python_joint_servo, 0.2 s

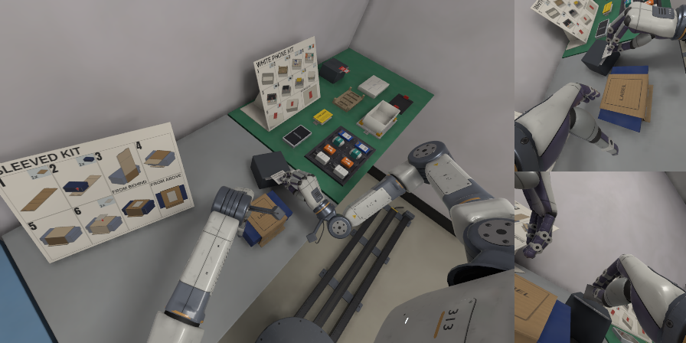R joints 45 64 -104 115 -66 -87 128, 499 -307 122, 89 -12 -44, 43 -6 90, 0, tips 15 39 124, 21 51 126, 4 53 125, -13 49 121, -27 49 109. L joints 64 10 -75 85 63 -65 12, 516 -117 118, -13 5 -99, -49 87 10, 96, tips 15 12 123, 21 -104 124, 4 -107 125, -12 -107 122, -28 -103 103. Torso joints 784. Base. Camera 358 177 789, 28 -53 -80, -77 -62 15
right.servo_j([0.780, 1.126, -1.817, 2.006, -1.145, -1.515, 2.233])
right.gripper.move(0.000)
right.move_thumb(0.015, 0.039, 0.124)
right.move_index(0.021, 0.051, 0.126)
right.move_middle(0.004, 0.053, 0.125)
right.move_ring(-0.013, 0.049, 0.121)
right.move_little(-0.027, 0.049, 0.109)
left.servo_j([1.124, 0.177, -1.317, 1.483, 1.099, -1.138, 0.203])
left.gripper.move(0.096)
left.move_thumb(0.015, 0.012, 0.123)
left.move_index(0.021, -0.104, 0.124)
left.move_middle(0.004, -0.107, 0.125)
left.move_ring(-0.012, -0.107, 0.122)
left.move_little(-0.028, -0.103, 0.103)
torso.move(0.784)
base.move(0.000, 0.000, 0.000)

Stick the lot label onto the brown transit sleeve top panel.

right.servo_j([0.728, 1.102, -1.860, 2.014, -1.335, -1.527, 2.264])
right.move_thumb(0.016, 0.042, 0.123)
right.move_index(0.021, 0.049, 0.125)
right.move_ring(-0.012, 0.050, 0.121)
left.servo_j([1.177, 0.127, -1.345, 1.420, 1.161, -1.196, 0.036])
left.move_index(0.021, -0.106, 0.124)
left.move_middle(0.004, -0.106, 0.125)
left.move_ring(-0.013, -0.107, 0.122)
left.move_little(-0.028, -0.105, 0.103)
